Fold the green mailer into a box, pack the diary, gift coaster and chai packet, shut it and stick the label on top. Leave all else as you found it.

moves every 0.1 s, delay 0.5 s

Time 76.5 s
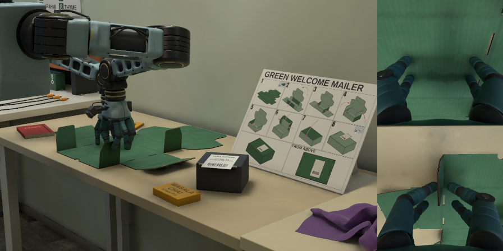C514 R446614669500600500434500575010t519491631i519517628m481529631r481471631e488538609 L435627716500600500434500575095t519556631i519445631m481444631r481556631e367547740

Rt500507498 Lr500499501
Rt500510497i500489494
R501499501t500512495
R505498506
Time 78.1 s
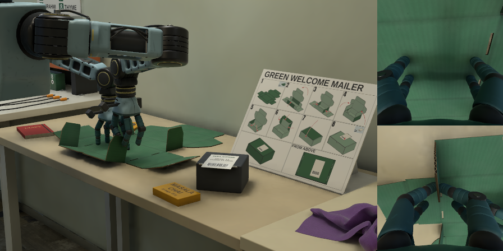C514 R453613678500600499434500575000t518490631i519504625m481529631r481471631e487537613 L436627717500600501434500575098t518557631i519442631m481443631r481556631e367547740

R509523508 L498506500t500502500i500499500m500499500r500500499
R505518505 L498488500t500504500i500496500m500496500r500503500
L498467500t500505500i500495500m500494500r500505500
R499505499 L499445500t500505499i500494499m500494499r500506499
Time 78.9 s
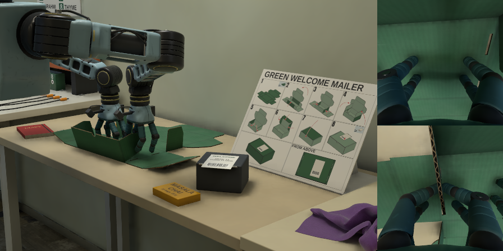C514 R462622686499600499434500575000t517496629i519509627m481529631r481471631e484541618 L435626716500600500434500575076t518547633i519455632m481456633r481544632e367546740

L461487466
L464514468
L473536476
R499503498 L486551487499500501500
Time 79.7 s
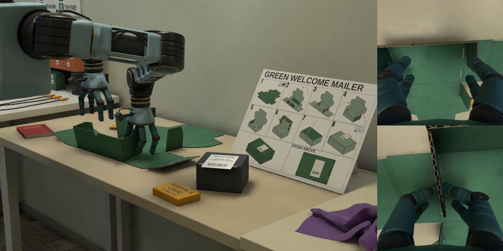C514 R462623686500600500434500575000t517496629i519509627m481529631r481471631e484541618 L423600706501600501434500575095t518556632i519444631m481444631r481556632e358535745

Lt500499500
hold
hold
L498498498500498500500t501499500
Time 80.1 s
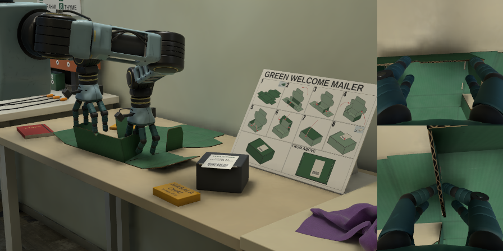C514 R462623686499600499434500575000t517496629i519509627m481529631r481471631e484541618 L421608704500600501434499575096t518556631i519444631m481444631r481556632e358539744

L496496494499495499500
L495499492499494499500
L496507493
L497514496t499500500
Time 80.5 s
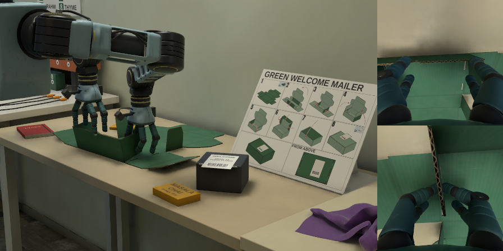C514 R462622686499600499434500575000t517496629i519509627m481529631r481471631e484541618 L420608703500600501434499575096t518556631i519444631m481444631r481556632e358539744

L499518499
L499519499
L500520500
R500502500 L501519501
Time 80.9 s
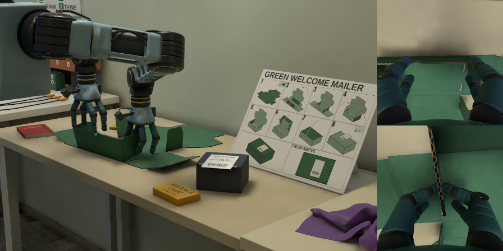C514 R462622686499600499434500575000t517496629i519509627m481529631r481471631e484541618 L419607702500600500431500572095t519555631i519444631m481444631r481556632e357539744

R500504501501498500500 L504517504
R501506501501497499500 L505516506
R501508501501497499500 L507515506
R501508501501497499500 L506516506
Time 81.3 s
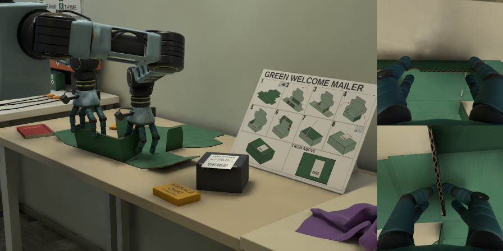C514 R462622686499600499434500575000t517496629i519509627m481529631r481471631e484541618 L419614701500600500430500571095t518555631i519444631m481444631r481556632e357543744

R501508501501497499500 L505516505
R501507500 L503515503
R500505500500498500500 L502513502
R500503499500499500500 L501512501
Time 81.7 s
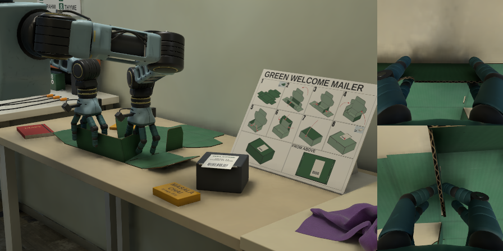C514 R462623686499600500433500574000t517496629i519509627m481529631r481471631e484542618 L420619702500600500430500571095t518555631i519444631m481444631r481556632e358545743

L501511500
L500509500r500499500
hold
Lr500498500
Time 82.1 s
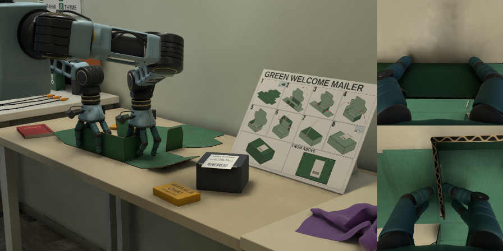C514 R463625687500600500430500572000t517496629i519509627m481529631r481471631e484543619 L422625704500600500430500571095t518555631i519444631m481444631r481556632e359547742

hold
Lr500497501
Rt501498501i500490495
Rt500485502i500506499
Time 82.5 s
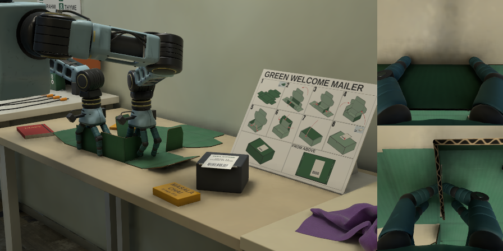C514 R463625687500600500430500571000t517496629i519509627m481529631r481471631e484543619 L422627705501600501430500571095t518555631i519444631m481445631r481557631e360548742

Rt500487501
Rt500490498i500506499 Lr500496502
Rt500486500i500510502
Rt501484501i500514504 Lt501500500
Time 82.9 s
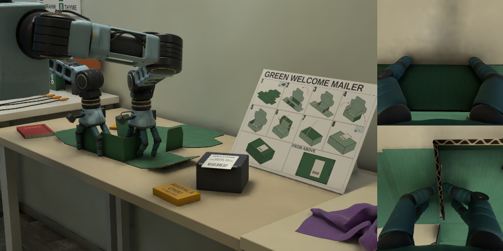C514 R463625687500600500430500571000t517496629i519509627m481529631r481471631e484543619 L422627705502600501430501571095t518555631i519444631m481445631r481557630e360548742

Rt501488501i500514503 Lr500495502
Ri500511503
Rt501499500i500508502 Lt500501500
Lr500494502
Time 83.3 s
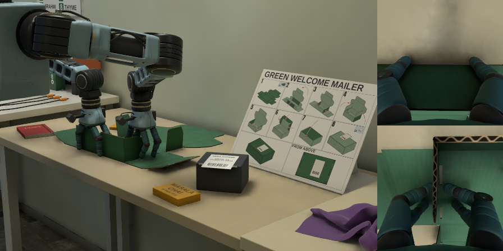C514 R463626687500600500430500571014t517483630i519513626m481529631r481471631e484543619 L422627705502600501430501571095t518555631i519444631m481445631r481557630e360548742

hold
Ri500501501
hold
Lm500499501
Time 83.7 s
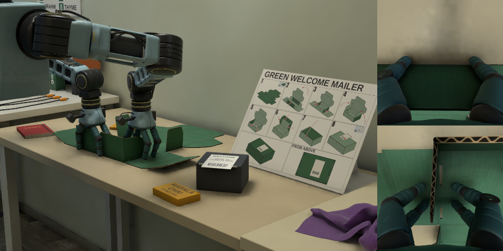C514 R463626687500600500430500571042t518469631i519527629m481529631r481471631e484543619 L422627705502600501430500571095t519555631i519444631m481444631r481557631e360548742

Lt500499499r500493502
R505495503 L500508500
R513488506 Lm500500501
R521481511 L501508500
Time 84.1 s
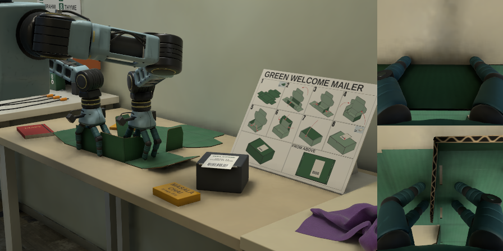C514 R463626687500600500430500571047t519469631i519531631m481529631r481471631e484543619 L422627705501600501430500571096t519556631i519444631m481444631r481557631e360548742

R525480514 Lr500492503
R526481517 Lt499501500i500501500
R526485519 L502509500
R526488522 Lm500499500r500491502
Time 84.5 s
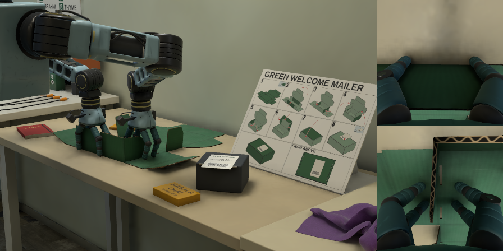C514 R463625687500600500430500571047t519469631i519531631m481529631r481471631e484543619 L422627705502600501430500571095t519555631i519444631m481444631r481557631e360548742

R526492523 Lt500500501
R526494525500500500500 L501509500t500500501m500498500r500490502
R527496525 Li500499500
R521497520 Lr500489502
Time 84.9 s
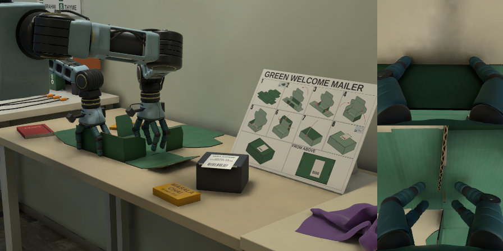C514 R471619691500600500430500571046t519469631i519531631m481529631r481471631e484541620 L422627705502600501430500571095t519555630i519444631m481445631r481557631e360548742

R513498512 Lt501500500
Lm500498500
R502500501 Lt501499500r500489502
Lm500498500r500488502
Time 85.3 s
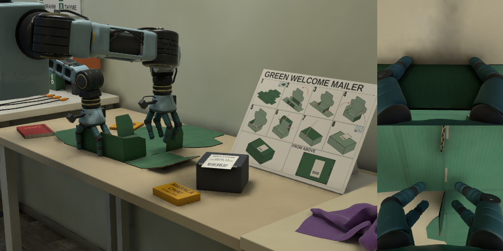C514 R479615699500600500430500571046t519469631i519531631m481529631r481471631e481540625 L423627704502600501430500571095t518556631i519445631m481445631r481557631e360548742

Lt500499500
hold
Lr500487502
R502501500
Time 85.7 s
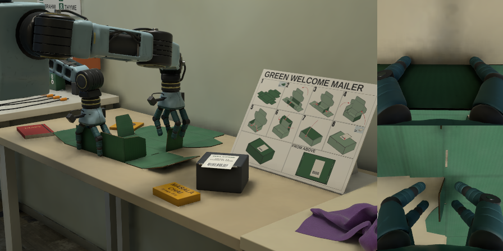C514 R485614704500600500430500571046t519469631i519531631m481529631r481471631e477541630 L422627705502600501430500571096t519556631i519444631m481445631r481557631e360548742

hold
Lm500498500
Lt499500500r500486503
hold
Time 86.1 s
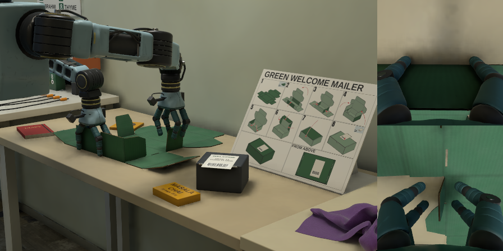C514 R485614704500600500430500571046t519469631i519531631m481529631r481471631e477541630 L422627705502600501430500571095t519555631i519444631m481445631r481557631e360548742

hold
Rm500491500r500509500 Lt500501500m500497500
Rm500489499r500511499 Lr500485503
Rm500486497r500514497
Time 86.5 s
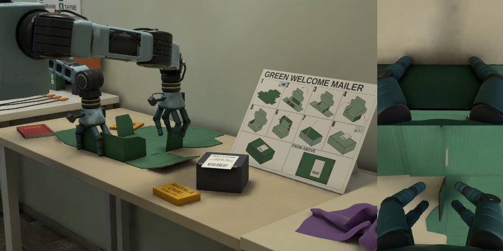C514 R485615704500600500430500571046t519469631i519531631m481529631r481471631e477541630 L422627705502600501430501571095t519555631i519444631m481445631r481557631e360548742

Rm500486496r500513497
Rm500487496r500512497
Rm500489497r500511497 Li500501500r500484503
Rm500490497r500511497
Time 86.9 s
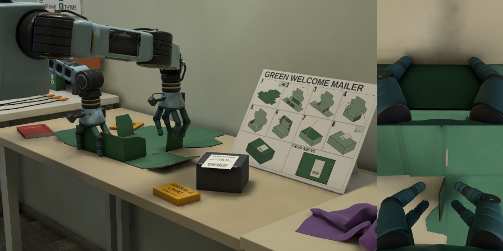C514 R485615704500600500430500571046t519469631i519531631m481527631r481472631e477541630 L422627705502600501430500571095t518555631i519444631m481445631r481557631e360548742

Rm500490497r500510497 Lt500499500
Rm500490497r500511496
Lt501499500r500483503
Rr500511495
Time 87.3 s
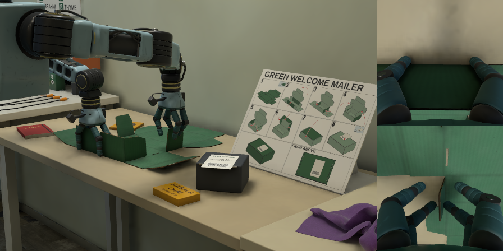C514 R485615704500600500430500571046t519469631i519531631m481512628r481487628e477541630 L422627705502600501430500571096t518556631i519444631m481444631r481557631e360548742

Li500499500
hold
R500501499e501496500 Lr500483502
R495499497 Le503501499
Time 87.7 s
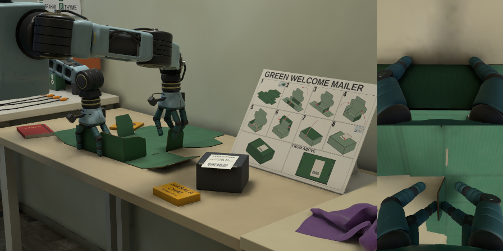C514 R485614704500600500430500571046t519469631i519531631m481507628r481492628e477541630 L422627705501600501430500571094t518555631i519445631m481444631r481557631e360548742

R490497494 Lt499501499r500482502
R486496491
R484497490 Lt499501500m500498501
R484498489
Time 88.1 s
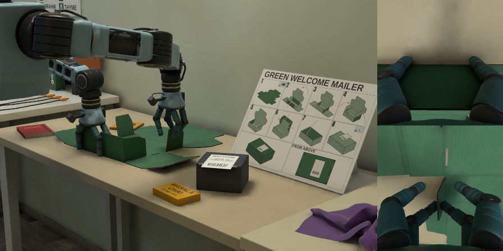C514 R485614704500600500430500571046t519469631i519531631m481507628r481492628e477541630 L422627705501600501430500571094t519555631i519445631m481444631r481557631e360548742

R483499489
R483501489 Lr500482503
R483502488
R484504487 Lm500499500
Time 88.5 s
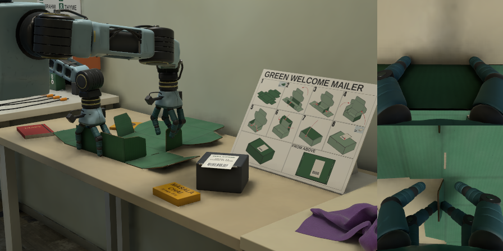C514 R482613703501600501430500571046t519469631i519531631m481507628r481492628e479539629 L422627705501600501430500571095t519555631i519444631m481444631r481556631e360548742

R485505486 Lt501500500r500481503
R486507486
R487509486
R487511487
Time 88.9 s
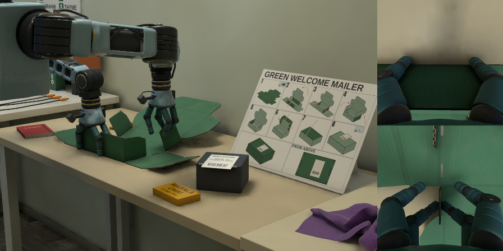C514 R477612700501600501430500571046t519469631i519531631m481507628r481493628e481538626 L422627705502600501430500571096t518556631i519444631m481444631r481556631e360548742

R488512487 Lt500499500
R489514488
R490515489
R491517490
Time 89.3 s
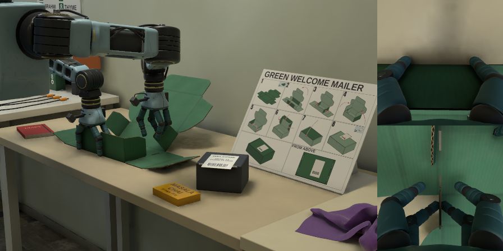C514 R472613696501600501430500571046t519469631i519531631m481507628r481493628e483538623 L422627705502600501430500571096t519556631i519444631m481444631r481556631e360548742

R492517491 Li500501500m500499500
R495513494 Lt499500500m500500501r500480503
Lm500501500
Lm500501500
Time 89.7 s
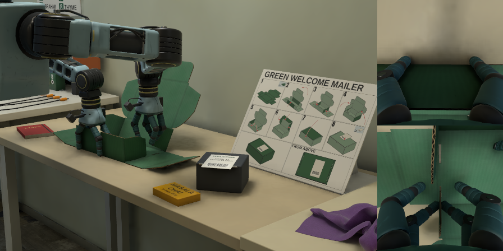C514 R468616692501600501430500571046t519469631i519531631m481507628r481493628e484539620 L422627705502600501430500571095t519555631i519444631m481444631r481556631e360548742

hold
R500502499 Lt500501500
Rt500509500i500493500 Li500499500
Rt500514501i500492501
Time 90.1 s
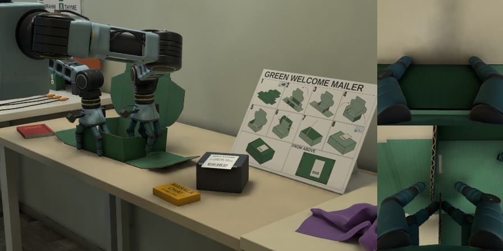C514 R465621689501600500430500571046t519469631i519531631m481507628r481493628e484542619 L422627705502600501430500571094t519555631i519445631m481444631r481556631e360548742

Rt500514501i500485497 Lm500501501
Rt500514500i500485496 Lr500479502
Rt500514498i500485496 Lt501500500
Ri500486495
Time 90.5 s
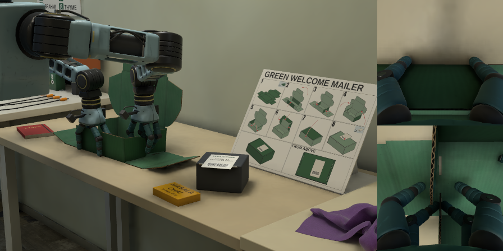C514 R465622689500600500430500571046t519469631i519531631m481507628r481493628e484542619 L422627705501600502430500571094t518555631i519445631m481444631r481556631e361548742

Ri500488496
Ri500489495 Lt500499500
hold
Lm500502501
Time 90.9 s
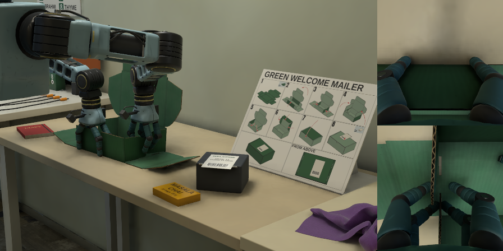C514 R465622689500600500430500571019t519484632i519519630m481507628r481493628e484542619 L422627705501600502430500571096t518556631i519444631m481444631r481556631e361548742

Rt499505499i500489496 Lm500502502
Rt499508498
Rt499510497i500490496
Rt500513495 Lm500503501
